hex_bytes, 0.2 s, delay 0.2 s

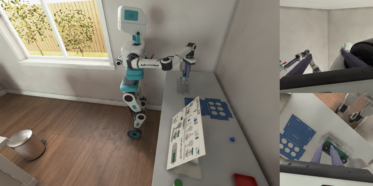R 414 608 1087, 0 100 0, -29 0 96, 32. L 72 495 1466, 39 -77 -50, -76 -58 29, 128. Base. Camera 823, -3 60 80, 100 6 0

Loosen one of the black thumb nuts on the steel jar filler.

7FE7FA7FC8007FF98FA92800800800800800800000800800800
